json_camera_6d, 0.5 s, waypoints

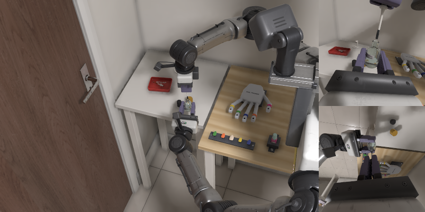R 101 -68 1551, 11 65 75, 8 -76 65, 6. L 113 2 1633, 19 -87 46, 97 10 -22, 31. Base. Camera 2131, -11 -65 -75
{"right": {"position": [0.101, -0.068, 1.551], "rotation": [-0.991, 0.013, 0.130, 0.075, -0.757, 0.649], "gripper": 0.006}, "left": {"position": [0.113, 0.002, 1.633], "rotation": [-0.148, -0.484, -0.862, 0.971, 0.096, -0.221], "gripper": 0.031}, "base": [0.000, 0.000, 0.000]}

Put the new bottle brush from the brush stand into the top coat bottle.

{"right": {"position": [0.100, -0.061, 1.558], "rotation": [-0.991, 0.012, 0.130, 0.076, -0.756, 0.650], "gripper": 0.000}, "left": {"position": [0.112, 0.002, 1.632], "rotation": [-0.147, -0.484, -0.863, 0.971, 0.097, -0.220], "gripper": 0.000}, "base": [0.000, 0.000, 0.000]}
